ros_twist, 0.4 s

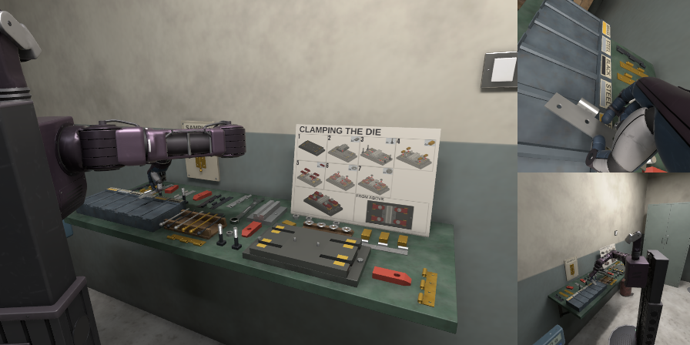R 425 -143 86, -6 0 -100, 80 59 -5, 9, tips 14 24 91, 15 52 92, 6 38 53, -9 36 47, -18 35 43. Base. Camera -653 -511 469, 96 1 -29, -1 -100 -5

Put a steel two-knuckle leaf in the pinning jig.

twist: {linear: {x: -0.013, y: 0.127, z: -0.011}, angular: {x: -0.04, y: 0.16, z: 0.64}}
gripper: {position: 0.000}
thumb: {thumb_x: 0.000, thumb_y: 0.000, thumb_z: 0.000}
index: {index_x: 0.000, index_y: 0.000, index_z: 0.000}
middle: {middle_x: 0.000, middle_y: 0.000, middle_z: 0.000}
ring: {ring_x: 0.000, ring_y: 0.000, ring_z: 0.000}
little: {little_x: 0.000, little_y: 0.000, little_z: 0.000}
cmd_vel: {linear: {x: 0.000, y: 0.000}, angular: {z: 0.000}}
